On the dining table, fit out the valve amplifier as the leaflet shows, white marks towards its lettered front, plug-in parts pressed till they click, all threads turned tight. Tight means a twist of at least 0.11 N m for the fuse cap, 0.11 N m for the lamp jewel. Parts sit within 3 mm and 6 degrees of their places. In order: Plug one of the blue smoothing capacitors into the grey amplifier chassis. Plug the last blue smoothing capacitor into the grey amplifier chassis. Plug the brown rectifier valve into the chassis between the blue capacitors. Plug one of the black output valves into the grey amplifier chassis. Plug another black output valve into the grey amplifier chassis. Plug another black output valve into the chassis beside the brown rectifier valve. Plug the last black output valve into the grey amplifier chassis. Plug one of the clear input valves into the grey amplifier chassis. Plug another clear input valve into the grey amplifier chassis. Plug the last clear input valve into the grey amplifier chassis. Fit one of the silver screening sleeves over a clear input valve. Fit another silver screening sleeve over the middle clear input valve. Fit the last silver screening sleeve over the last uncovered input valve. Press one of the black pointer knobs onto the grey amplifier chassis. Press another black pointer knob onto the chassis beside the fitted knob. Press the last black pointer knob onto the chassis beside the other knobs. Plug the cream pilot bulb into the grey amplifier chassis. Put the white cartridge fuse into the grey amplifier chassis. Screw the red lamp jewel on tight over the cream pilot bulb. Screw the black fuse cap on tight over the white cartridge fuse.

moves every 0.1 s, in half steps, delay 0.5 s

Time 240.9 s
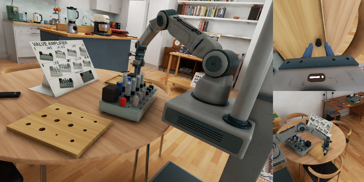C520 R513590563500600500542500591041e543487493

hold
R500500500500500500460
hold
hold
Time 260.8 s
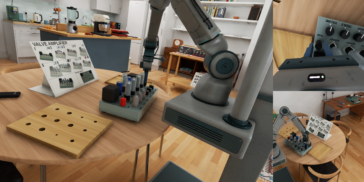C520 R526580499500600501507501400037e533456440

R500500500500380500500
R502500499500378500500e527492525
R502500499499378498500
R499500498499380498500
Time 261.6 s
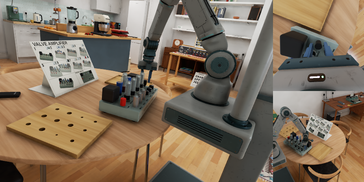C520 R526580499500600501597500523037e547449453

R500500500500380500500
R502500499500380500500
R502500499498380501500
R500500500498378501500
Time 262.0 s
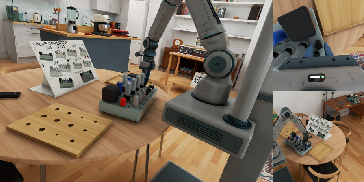C520 R526580499500600501545500589037e553448459

R500500500500378500500
R500500500500380500500e524504522
R499500498500380500500
R500500500498380501500
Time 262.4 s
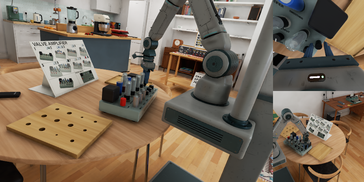C520 R526580499500600500461500592037e559447464

R502500499498390501500
R501500502500408500500
R500500500500436500463
R500500500500470500500
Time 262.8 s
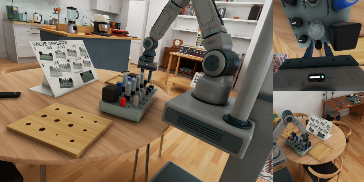C520 R526580499500600500405500530037e565448470

hold
hold
hold
hold
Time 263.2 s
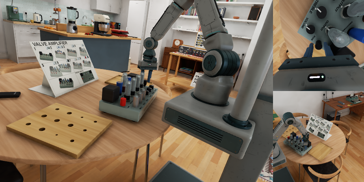C520 R526580499500600500411500454037e571449475

R500500500500514500500
R500500500500538500500
R500502500500564500500
R500502500500584500500
R500502500500596500500
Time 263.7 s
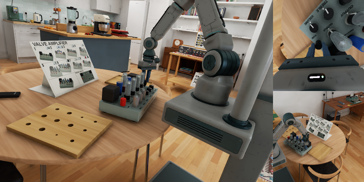C520 R526580499500600500418501443024e572450476

R500502500500600500500
R500502500500602500500
R503502500500600500500
R503500500502600499500
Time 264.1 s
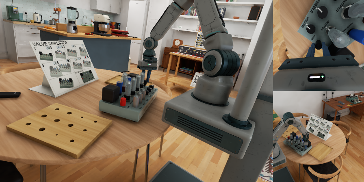C520 R526580499500600500404500472024e569449474

R503502500502600499500
R503502500502600499500
R503502500500600500500
R503502500500600500500
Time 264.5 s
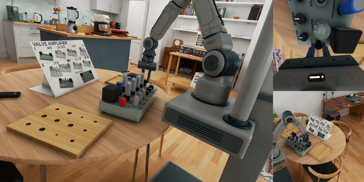C520 R526580499500600500409500542024e565448469

R503502500500600500500
R503502500499600498500
R503500500500600497500
R503502500502600499500
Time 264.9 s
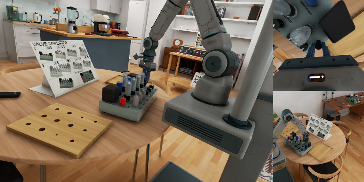C520 R526580499500600500450500587024e561448466

R503502500500600500500
R503502500500600500500
R503502500502600499500
R501500502502600499500
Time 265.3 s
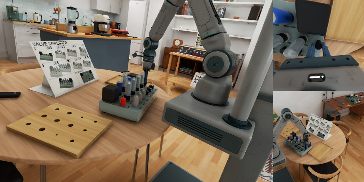C520 R526580499499600500520500598024e556448462

R501502502500600500500
R501502502500600500500
R501502502502600499500
R501500502502600499500
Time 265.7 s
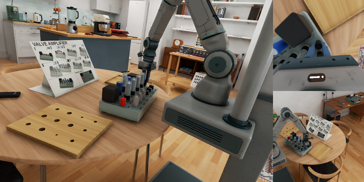C520 R526580499499600500579501561024e552448457

R501502502502600499500
R501502502500600500500
R501502502502600499500
R501502502502600499500
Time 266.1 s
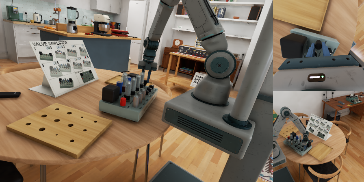C520 R526580499499600500599501485024e545450451

R501502502502600499500
R501500502500600500500
R501502502502600499500
R500502500502600499500
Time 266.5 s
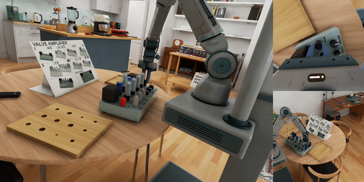C520 R526580499499600500571501430024e541451447

R501500502502600499500
R501500502502590499500
R500500500500480500500
hold
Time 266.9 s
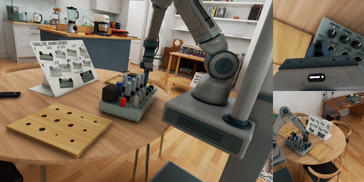C520 R526580498500600500507500400024e534455441

hold
hold
hold
R500500500500506500500
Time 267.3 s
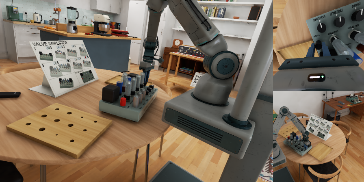C520 R526580498501600500441501419024e529459437

R500500500500514500500
R500500500500520500500
R500500500500520500500
hold
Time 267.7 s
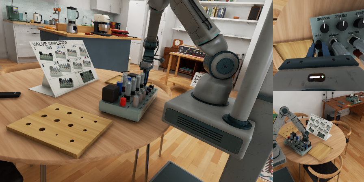C520 R526580498501600500463501407024e530458438

hold
hold
R500500500498510501500
R500500500498518501500
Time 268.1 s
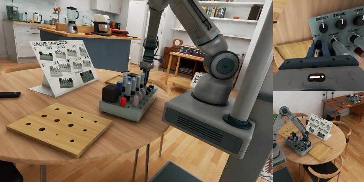C520 R526580498501600500456501410024e529458437

R500500500500520500500
R500500500500518500500
R500500500500514500500
hold
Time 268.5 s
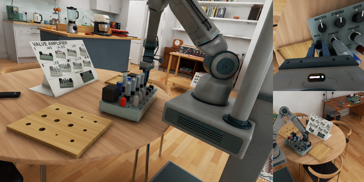C520 R526580498501600500452501413024e529459436

hold
R500500500500500500510
hold
hold
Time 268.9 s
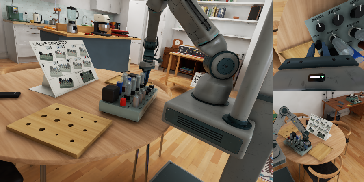C520 R526580498501600500441500420024e528460436

hold
hold
hold
R500490500
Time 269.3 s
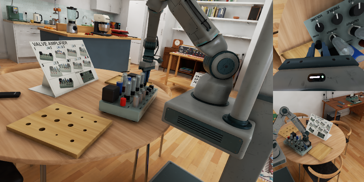C520 R526580498501600500440500420034e528460436

R500474500
R500450500
R500428500
R501404502500498500500
R500384503500494500540
R501376512500480500540
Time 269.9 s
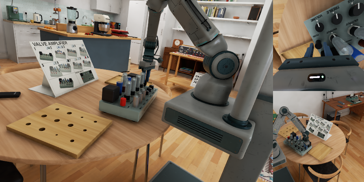C520 R525579498501600500439500421034e528459435

R506376523500464500540e563458486
R513386549500452500538
R518402572498448501500
R523430591497452500500
